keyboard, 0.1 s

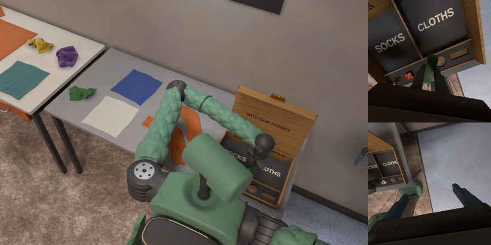R 758 1002 610, 0 100 0, 91 0 -42, 110. L 397 1316 790, 0 100 0, 43 0 -90, 23. Base. Camera 2258, 3 78 63, 100 -4 0

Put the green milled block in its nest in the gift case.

L> x6 B 0 -10 0.0
